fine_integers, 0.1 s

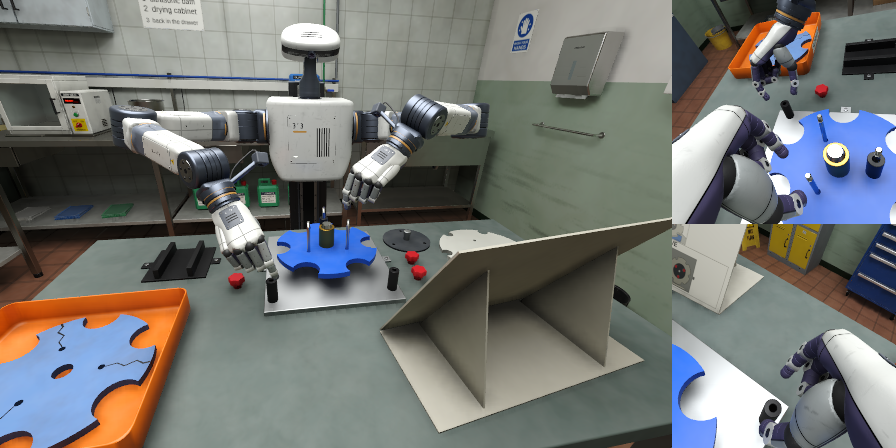R 646 -135 88, -10 36 -93, 96 26 0, 31, tips 15 15 124, 15 79 126, 6 43 74, -10 40 66, -21 39 60. L 547 59 175, -25 -18 -95, -56 83 -1, 23, tips 15 -20 124, 15 -73 125, 7 -43 74, -10 -40 65, -22 -40 58. Base. Camera 1155 -98 420, -89 16 -44, 17 99 3
64591,-13526,8812,-17113,-22428,-3338,3058,1503,1523,12432,1545,7851,12553,646,4310,7372,-988,4003,6575,-2106,3941,5951,54661,5899,17529,8344,-27173,1407,2289,1496,-2037,12423,1502,-7329,12540,654,-4323,7366,-998,-3982,6455,-2185,-3992,5833,0,0,0

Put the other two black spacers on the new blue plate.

64579,-13577,8772,-17112,-22424,-3334,3050,1490,1535,12433,1463,7903,12550,647,4311,7383,-991,4003,6583,-2077,3944,5959,59920,9568,17046,12094,-25534,2121,2273,1499,-2048,12424,1523,-7403,12533,652,-4339,7371,-998,-3985,6593,-2190,-3997,5820,0,-3,0
